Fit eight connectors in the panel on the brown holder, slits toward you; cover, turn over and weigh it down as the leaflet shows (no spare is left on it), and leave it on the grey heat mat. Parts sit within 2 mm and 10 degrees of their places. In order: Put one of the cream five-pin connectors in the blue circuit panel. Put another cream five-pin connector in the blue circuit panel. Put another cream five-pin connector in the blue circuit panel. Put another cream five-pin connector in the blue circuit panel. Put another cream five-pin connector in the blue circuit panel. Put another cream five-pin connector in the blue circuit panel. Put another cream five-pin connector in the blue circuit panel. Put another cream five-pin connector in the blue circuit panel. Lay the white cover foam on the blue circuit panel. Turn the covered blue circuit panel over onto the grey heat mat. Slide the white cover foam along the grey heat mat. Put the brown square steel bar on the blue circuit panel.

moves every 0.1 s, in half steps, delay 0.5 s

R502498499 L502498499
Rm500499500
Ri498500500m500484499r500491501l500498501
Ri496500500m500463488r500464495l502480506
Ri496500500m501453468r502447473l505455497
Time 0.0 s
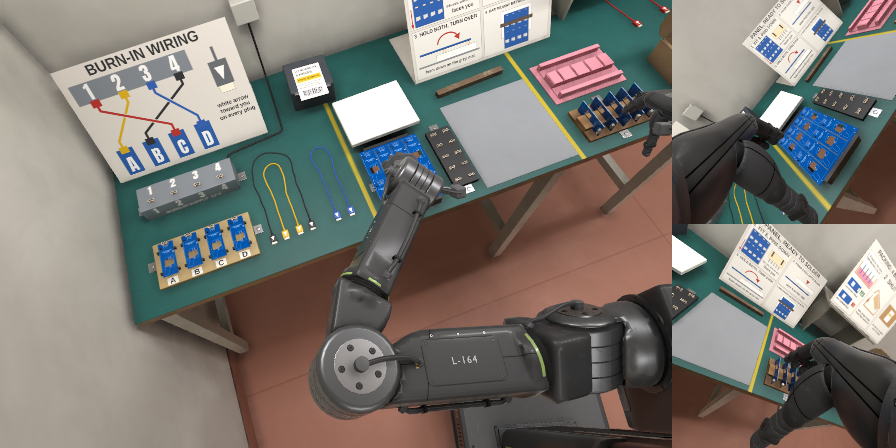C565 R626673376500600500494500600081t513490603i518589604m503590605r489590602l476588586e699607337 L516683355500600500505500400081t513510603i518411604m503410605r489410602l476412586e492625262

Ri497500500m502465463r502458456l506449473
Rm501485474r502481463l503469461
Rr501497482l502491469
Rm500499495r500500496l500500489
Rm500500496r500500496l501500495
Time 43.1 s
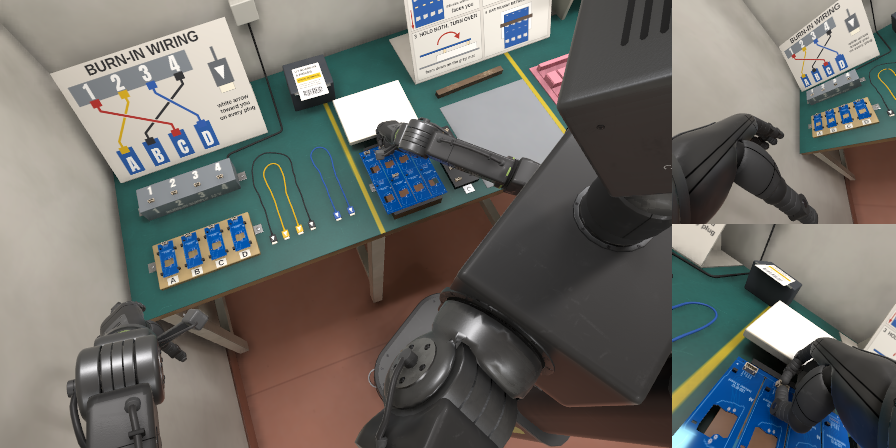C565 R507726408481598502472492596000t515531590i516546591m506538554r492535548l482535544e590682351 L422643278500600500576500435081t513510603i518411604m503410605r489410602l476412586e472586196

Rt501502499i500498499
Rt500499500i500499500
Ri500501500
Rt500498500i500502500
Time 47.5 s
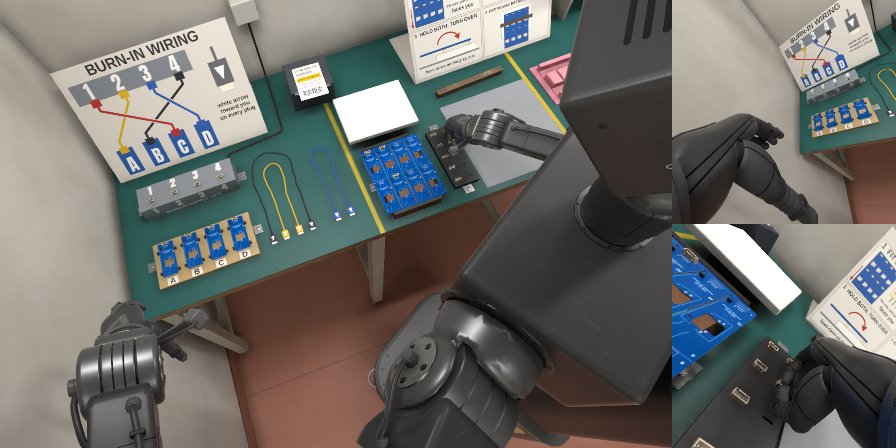C565 R552730412499600503466496594000t515532590i516547591m506537559r492534553l482533548e624671350 L422643278500600500576500435081t513510603i518411604m503410605r489410602l476412586e471586196

R460472474479388479500
R460478474478382477500
R460480472483378480500t501504498r500501499
R461484470489378488500e451456582
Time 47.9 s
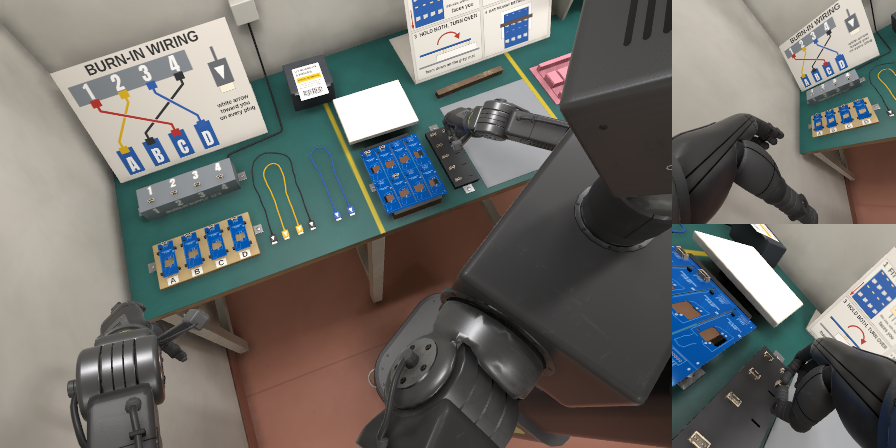C565 R551722411502600502454499589000t514532590i516546591m506537556r492534550l482533546e627667355 L422643278500600500576500435081t513510603i518411604m503410605r489410602l476412586e471586196

R460488465493376496500e447486551
R459492463496376499500
R457496462498376501500
R456500464497376503500
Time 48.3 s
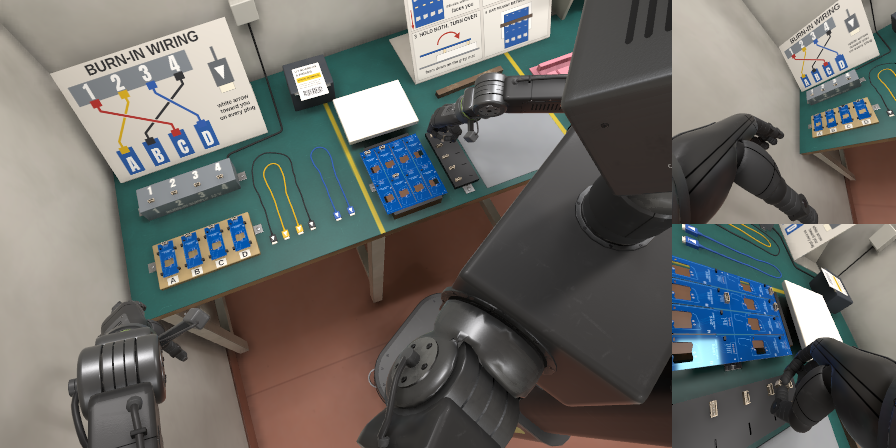C565 R544718406517599496411517542000t514532590i516546591m506537555r491534549l482534544e629652379 L422643278500600500576500435081t513510603i518411604m503410605r489410602l476412586e471586196

R460502467491376510500
R463504468485378516500e419510526
R467506471476380524500e414490537
R469510476471384527500e404476545
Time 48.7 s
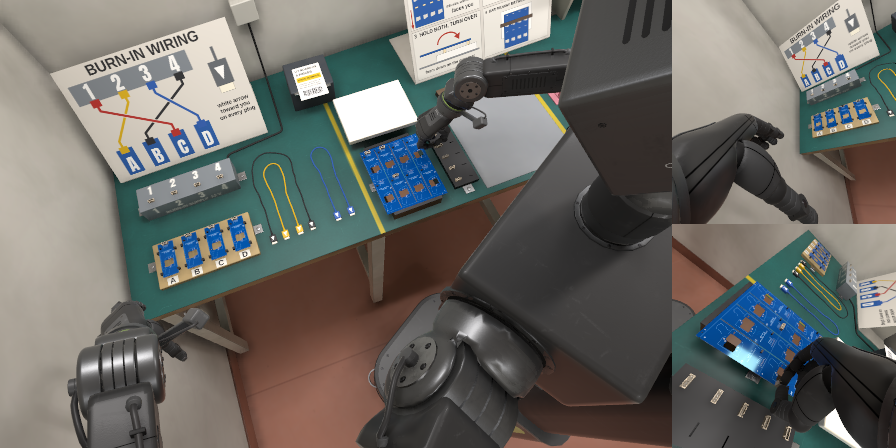C565 R537716401520598507407522471000t515532590i516546591m506537555r492535549l482534544e620648390 L422643278500600500576500435081t513510603i518411604m503410605r489410602l476412586e472586196

R471512479467384528500e391474539
R472516483469390526500e382474532
R479526487477418520500e396482520
R486538492486450513500e423492507
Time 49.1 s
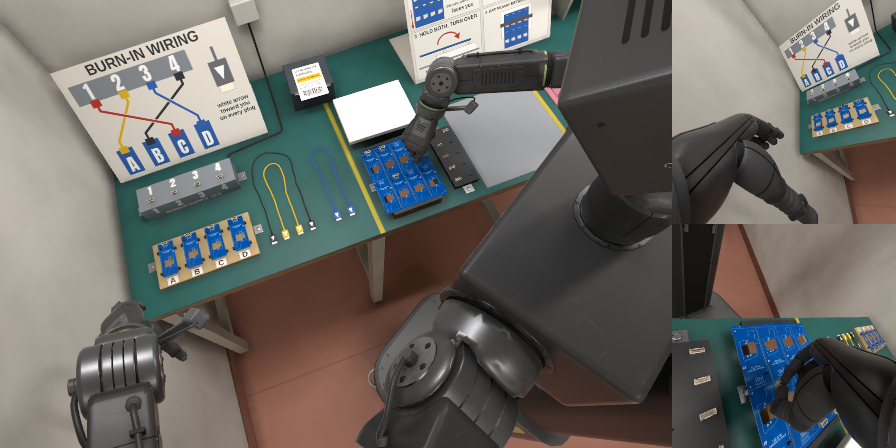C565 R530717395506599512450514414000t515532590i516546591m506537555r492535549l482534544e607652394 L422643278500600500576500435081t513510603i518411604m503410605r489410602l476412586e472586196

R495530496
R501516498
hold
hold
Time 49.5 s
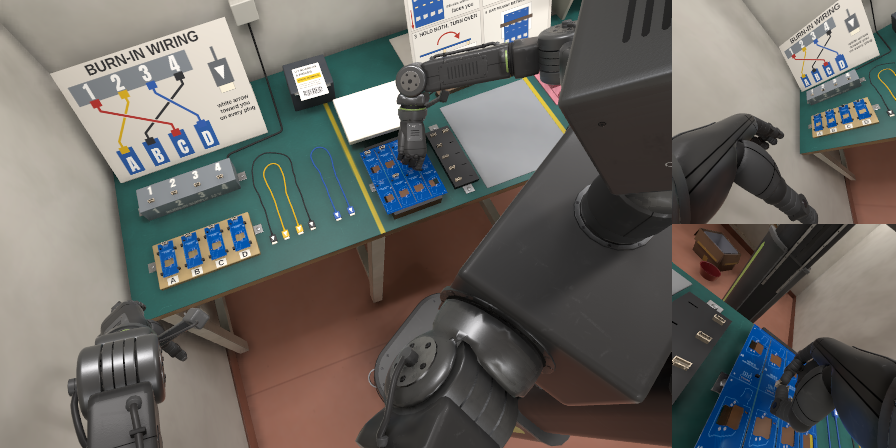C565 R524720391488599491516493401000t515532590i516546591m506537555r492535549l482534544e590648401 L422643278500600500576500435081t513510603i518411604m503410605r489410602l476412586e472586196

hold
hold
R501504498
R501506496e494496500
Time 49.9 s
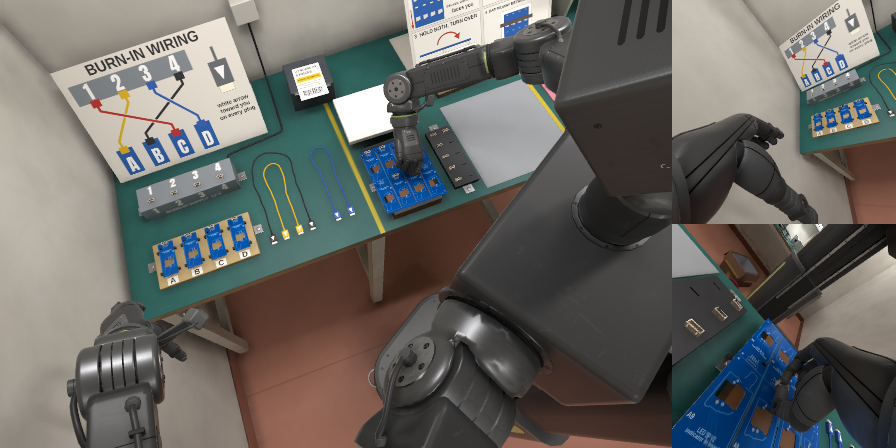C565 R522724390486598485530490405000t515532590i516546591m506537554r492535549l482534544e580647402 L422643278500600500576500435081t513510603i518411604m503410605r489410602l476412586e472586196

R504506495e493494502
Re493490504
R504502495
Re494492505
R505502497
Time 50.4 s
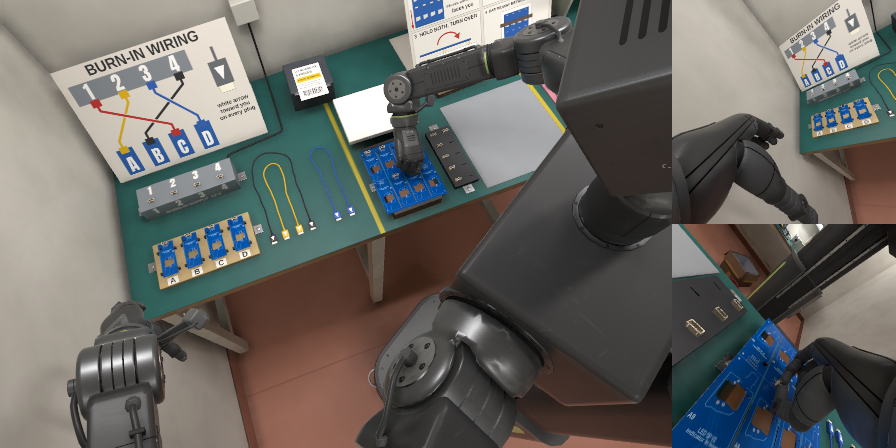C565 R522725390486598485530490405000t515532590i516546591m506537555r492535549l482534544e580647402 L422643278500600500576500435081t513510603i518411604m503410605r489410602l476412586e472586196

R504500499e494490507
Re494490505
R504500501
R504500501t502503499e494490505
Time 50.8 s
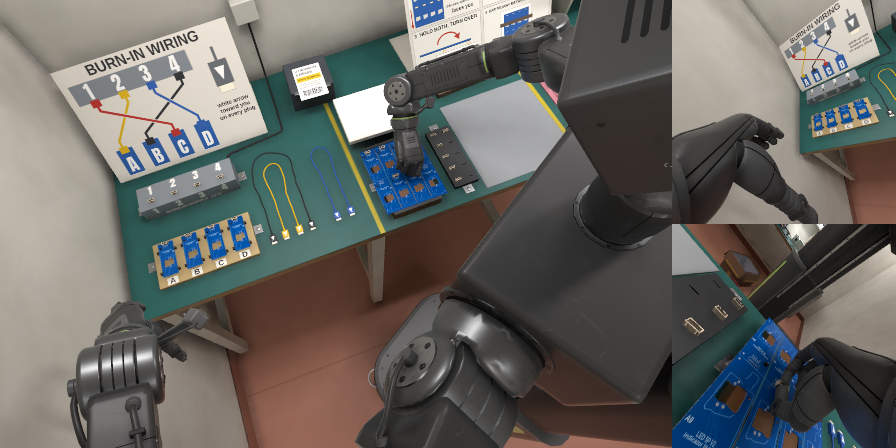C565 R523725390486598485530490405000t515532590i516546591m506537555r492535549l482534544e579646402 L422643278500600500576500435081t513510603i518411604m503410605r489410602l476412586e472586196

R506500502e494490505
hold
R502502501
hold
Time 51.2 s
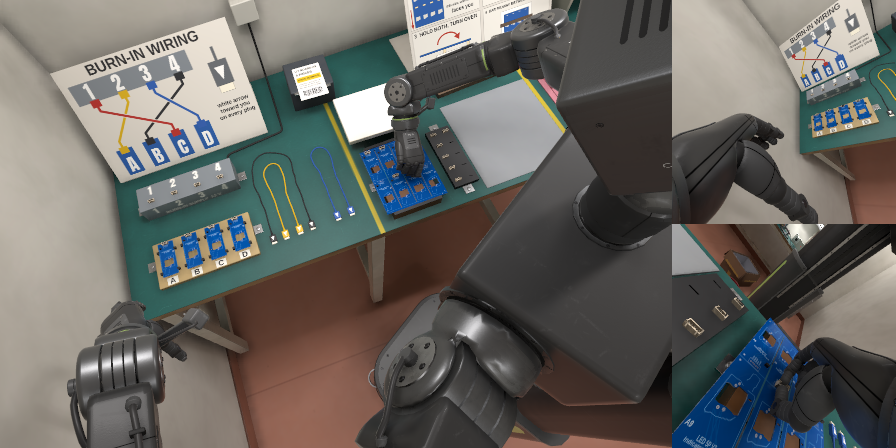C565 R523726389486598485530490405000t514532590i516546591m506537555r492535549l482534544e579644403 L422643278500600500576500435081t513510603i518411604m503410605r489410602l476412586e472586196

hold
hold
Rt500502499i500498499
Rt500501500i500499500
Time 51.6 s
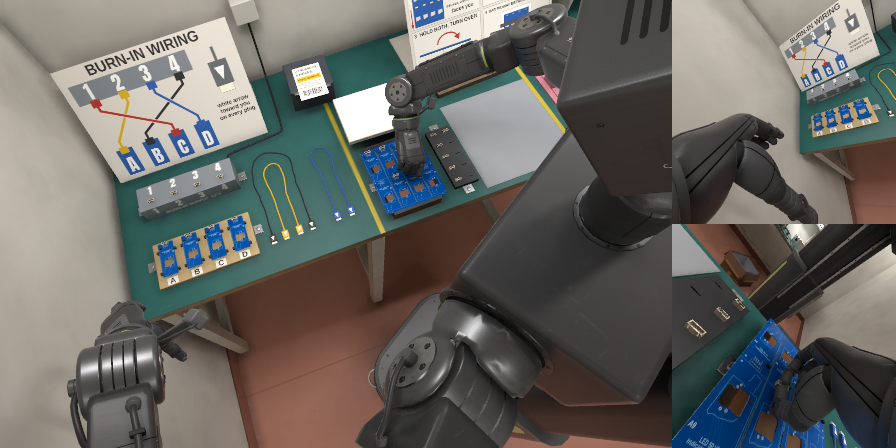C565 R523726390486598485530490405000t516531590i516546591m506537555r492535549l482534544e578643404 L422643278500600500576500435081t513510603i518411604m503410605r489410602l476412586e472586196

Rt500499500i500501500
Rt500498500i500502500
Rt500497500i500503500
Rt500496501i500503500
hold
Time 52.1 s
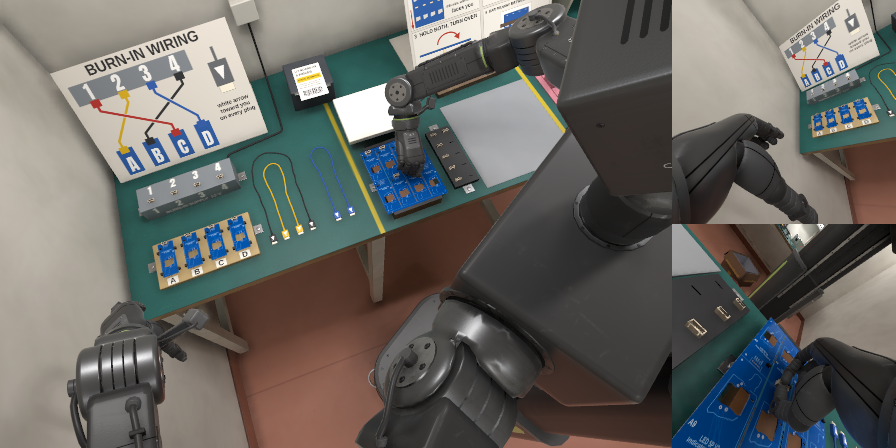C565 R523726390486598485530490405000t516531590i516546591m506537555r492535549l482534544e578643404 L422643278500600500576500435081t513510603i518411604m503410605r489410602l476412586e472586196

Rt501497501
R502492501t501497501
R502476501t501497501e501478511
R507464498506514495500m500500501r500500501l500500501e517462520
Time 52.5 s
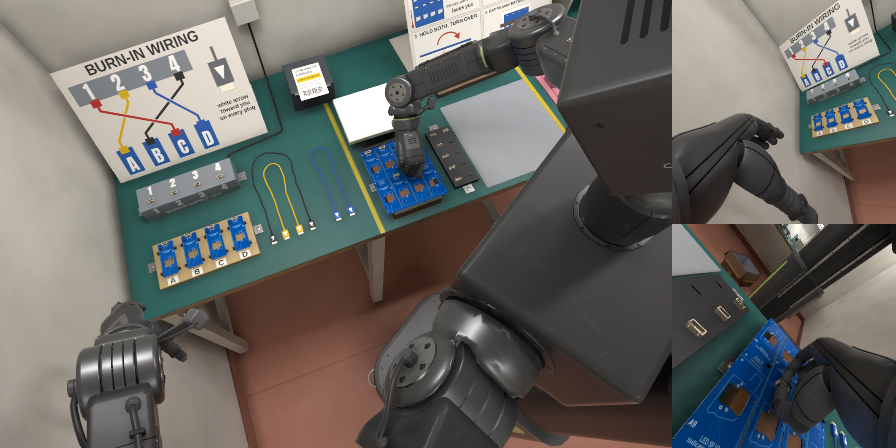C565 R523726390486598485530490405000t515530589i516548591m506537555r492535549l482534544e578643404 L422643278500600500576500435081t513510603i518411604m503410605r489410602l476412586e472586196

R515460492516542488500t499501500i499501500m500500504l500499503e552456522
R524466488528572481500m500500505r500500502
R531472486536594477500m499500505r500498503l500500503
R534478485539604474500t499500500m499500504r500498503l500500502
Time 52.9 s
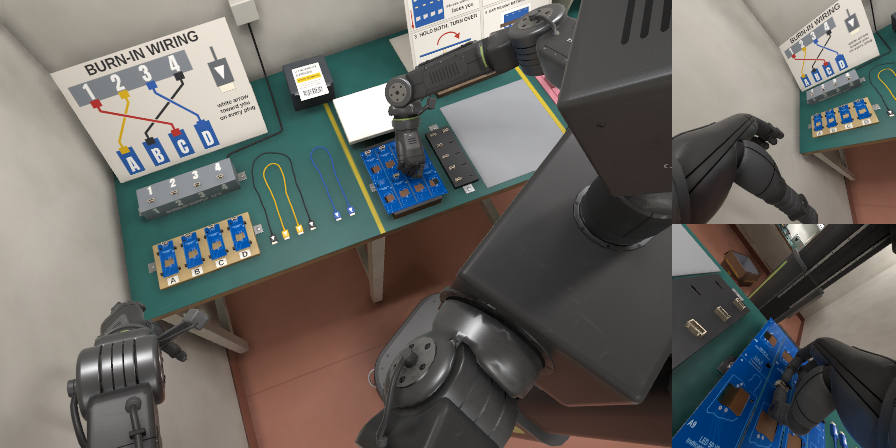C565 R523726389486598485530490405004t516528590i516551591m506537555r492535549l482534544e578643404 L422643278500600500576500435081t513510603i518411604m503410605r489410602l476412586e472586196

R534484483541608474500m500500502r500498503
R534488483534610477500m500500502r500500502l500500501
R534488485524614482500l500500501
R537492488512618489500r500501501
